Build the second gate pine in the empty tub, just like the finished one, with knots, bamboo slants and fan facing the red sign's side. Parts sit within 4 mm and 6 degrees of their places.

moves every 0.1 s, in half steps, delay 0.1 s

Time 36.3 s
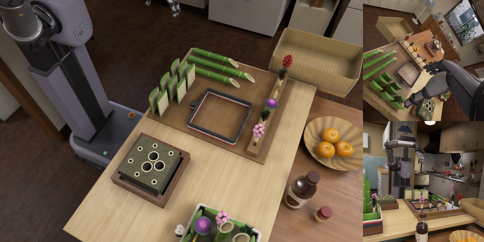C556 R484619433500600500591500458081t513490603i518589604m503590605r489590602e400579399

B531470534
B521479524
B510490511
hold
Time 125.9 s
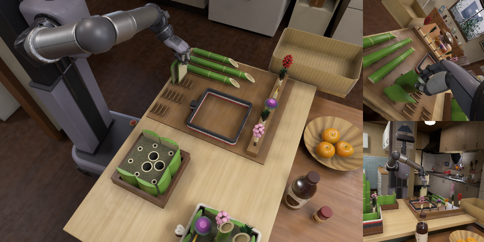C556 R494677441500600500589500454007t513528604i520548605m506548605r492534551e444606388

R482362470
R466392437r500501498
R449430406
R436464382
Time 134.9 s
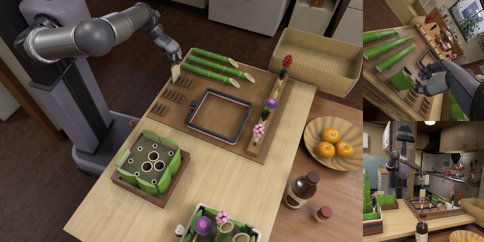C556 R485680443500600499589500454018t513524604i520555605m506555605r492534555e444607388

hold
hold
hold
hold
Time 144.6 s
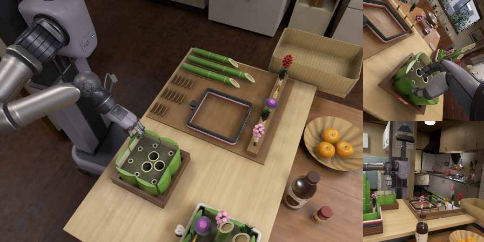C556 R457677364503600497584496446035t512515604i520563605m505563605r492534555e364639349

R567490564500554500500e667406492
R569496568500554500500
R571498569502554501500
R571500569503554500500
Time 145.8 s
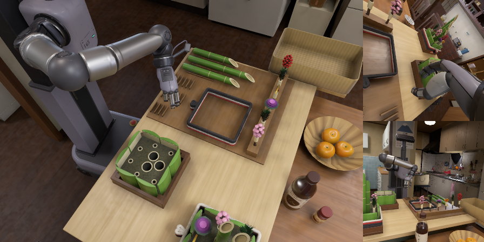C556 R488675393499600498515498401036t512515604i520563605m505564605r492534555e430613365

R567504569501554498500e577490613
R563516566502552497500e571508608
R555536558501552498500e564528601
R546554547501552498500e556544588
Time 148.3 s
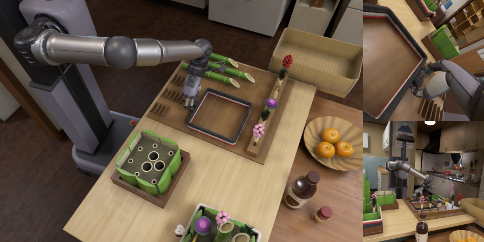C556 R503702408500600501454501411036t512515604i520563605m505564605r492534555e453628396

Rt500505500i500496500m500495500
Ri500496500
Rt500504500i500496500m500495500
Rt500503500i500496500m500495500
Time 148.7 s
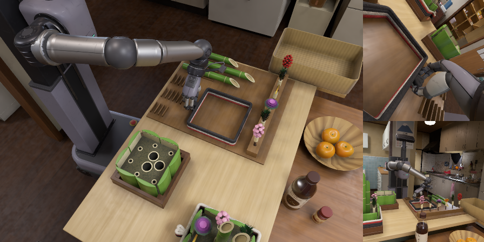C556 R503703408500600501454501411028t512519604i520560605m505559605r492534555e453628397

Rt500503500i500496500
Rt500499500i500496500m500501500
Ri500500501m500499500
Rt501509498i500497499m500495498r500500499
Rt502519495i499493498m500491497r500500497
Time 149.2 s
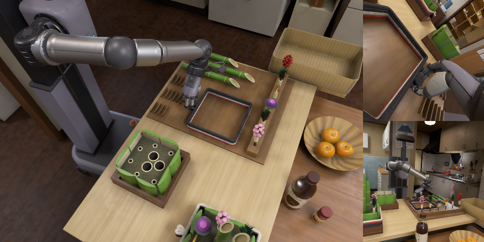C556 R503702408500600501454501411025t512519604i520556606m505556605r492534555e453628397

R499494502t502525492i499489496m500489495
R499472502
R499442502i498489496m499488495r500500498
R497414500i498489497r500500498
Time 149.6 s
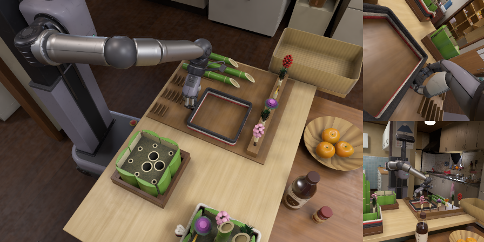C556 R503701408500600501454501411021t513522604i520555605m505555605r492534552e453628396

R497396500r500500498
R497398500e487438498
R499410502r500500498e485440504
R499438502e490454510
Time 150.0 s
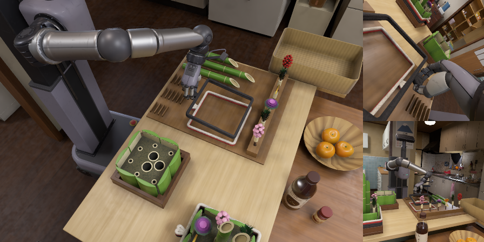C556 R503686407500600501454501411021t513522604i520555605m504555605r492534550e452620395

hold
Rr500501498
hold
hold
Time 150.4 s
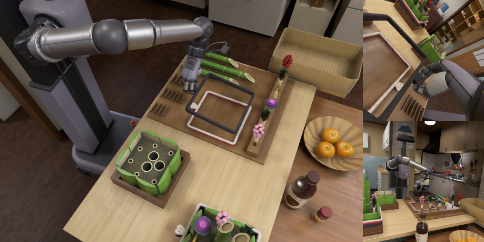C556 R503681408500600501454501411021t513522604i520555605m504555605r492534548e450614396

hold
Rm500489496r500501499
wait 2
R479478485498500499500
R455458466497500498500
R428440442496498495500e439420433
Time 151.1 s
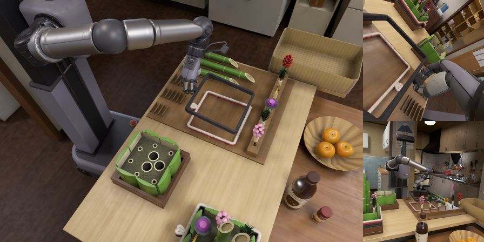C556 R502680407500600500454500411021t513522604i520555605m504555605r492536546e450614396

R405436426496498495500e419410421
R390446416496498495500
R379462411496500495500
R377478407496500495500
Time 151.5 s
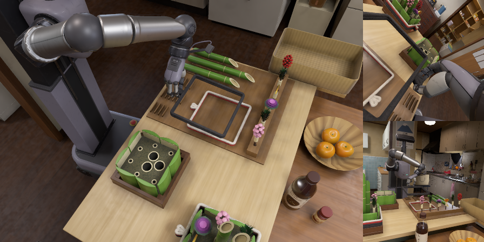C556 R489671396503600498455500411021t513522604i520555605m504555605r492536546e440601385

R374490404496500495500
R373498406
R373502406
R373502409
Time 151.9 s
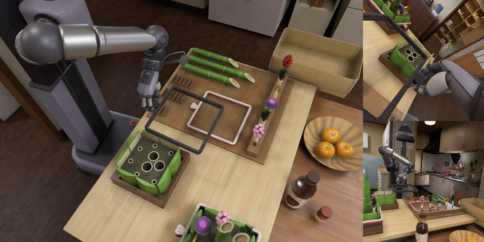C556 R470669380506600497455500411020t513522604i520555605m504555605r492536546e422595370

R376504408
R388512412
R405522416
R432528430
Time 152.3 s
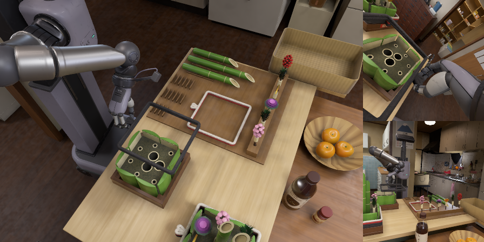C556 R451670366506600497455500411020t513522604i520555605m504555605r492536546e401598357

R455526446
R476518468
R489510485
hold
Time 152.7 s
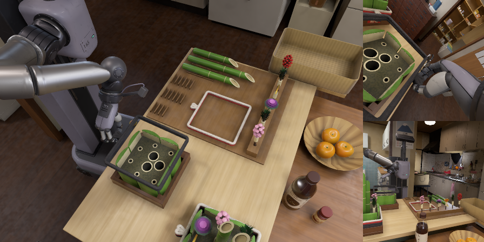C556 R444674358506600497455500410020t513522604i520555605m504555605r492536546e388605351

hold
hold
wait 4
R502508501502500501500
R502518501
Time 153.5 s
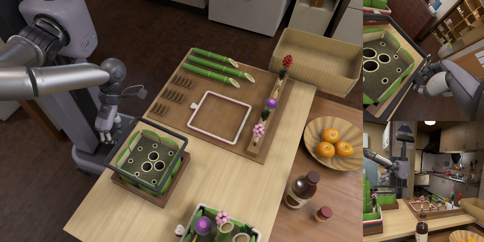C556 R443674357505600497455499411020t513522604i520555605m504555605r492536546e387606351

R502524501t501523492i499488496m500489497
R502524501503500500500
R502520501
R500518503
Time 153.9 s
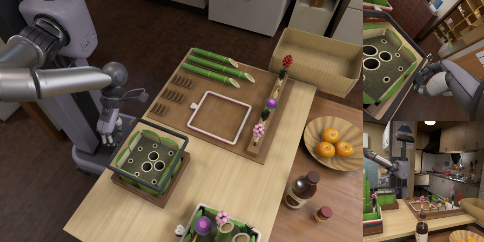C556 R444678357505600498455500411020t512522604i520555605m505555606r492536546e389607351

R498516503498500499500
R497516505497500498500e500514493
R497516505498500496500e499514494
R497516505498500496500
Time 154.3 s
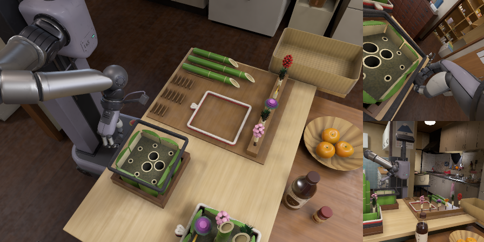C556 R443681357506600498455500411020t511522604i520555605m505556606r492536546e389608351

R498518503499500494500
R498522503497500493500
R498526503497500493500
R498528503496500495500
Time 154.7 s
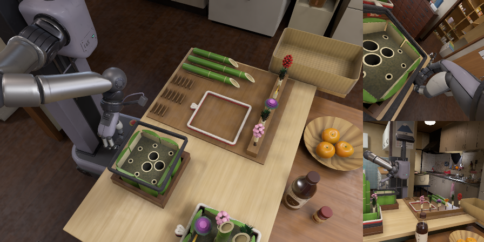C556 R443684357508600497455501411020t511522604i520555605m505555606r492536546e389609350

R499532502
R500534503
R500538503
R500538503
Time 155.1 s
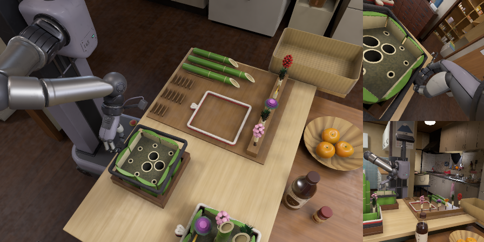C556 R443689357510599495455500411020t512522604i520555605m505555606r492536546e391610349

R500540503
R500538503t503523492i498488496m500489495
R500534503
R500526503
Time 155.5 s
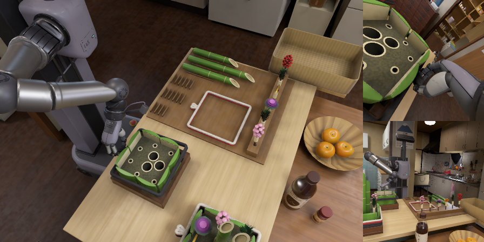C556 R443695358510599495455500411020t512522604i520555605m505555605r492536546e395612349

R502516501
hold
hold
R499500502
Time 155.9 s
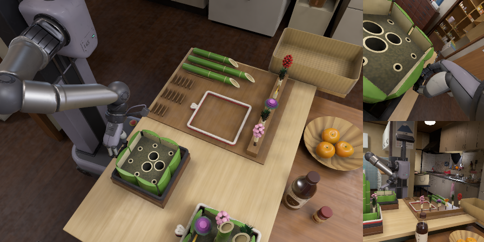C556 R443698357510599495455500411020t512522604i520555605m505555605r492536546e397613349

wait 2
Rt502518495i499491497m500492497
Rt500506499i500497499m500497499
R500498503t500499500i500501500m500501500
Rt500498500i500502500m500502500
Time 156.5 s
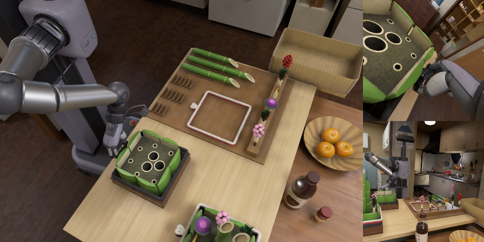C556 R443698357510599495455500411021t513521604i520555605m505555605r492536546e397613349

Rt500497500i500503500m500503500
Rt500496500i500504500m500504500
Rt500495500i500506500m500507500r500499504
Rt500497500m500505500r500498506
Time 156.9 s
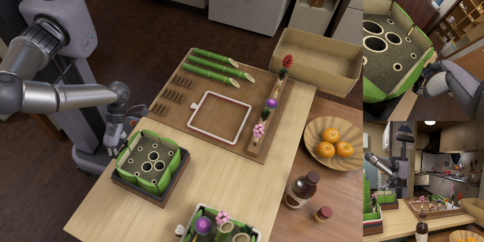C556 R443698358510599495455500411028t512518604i520559605m505558605r492536546e397613349

Rr500498507
hold
R499492502r500500503
R495462504
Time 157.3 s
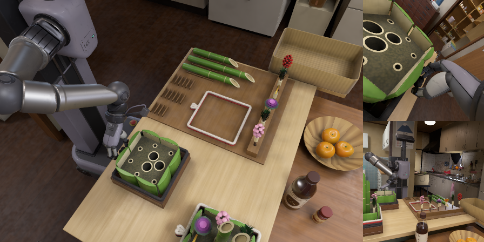C556 R443698358510599495455500411036t512515604i520563605m505563605r492534553e397613349

R493426507
R492388511r500500501e440482502
R499372519500500503500
R528388540502502504500
